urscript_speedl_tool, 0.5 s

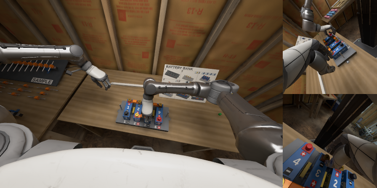R 47 620 247, -1 100 1, -14 1 -99, 29, tips 15 28 134, 26 73 135, 7 73 135, -11 44 71. L -255 499 403, 1 100 0, -96 0 29, 28, tips 15 -28 134, 26 -72 135, 7 -73 135, -11 -44 71. Base. Head 5 55. Camera 761, 0 82 57, 100 0 0

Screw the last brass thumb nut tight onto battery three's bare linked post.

speedl(in_tool([0.001, -0.001, 0.026, -0.01, -0.01, -1.11]), a=5) # right
rq_move(197) # right
set_thumb([0.001, 0.006, 0.001]) # right
set_index([0.000, -0.006, 0.002]) # right
set_middle([0.000, -0.009, 0.001]) # right
set_ring([0.000, 0.000, 0.000]) # right
speedl(in_tool([0.000, 0.000, 0.000, 0.00, 0.00, 0.00]), a=5) # left
rq_move(185) # left
set_thumb([0.000, 0.000, 0.000]) # left
set_index([0.000, 0.000, 0.000]) # left
set_middle([0.000, 0.000, 0.000]) # left
set_ring([0.000, 0.000, 0.000]) # left
set_base([0.000, 0.000, 0.000])
set_head([0.00, 0.00])
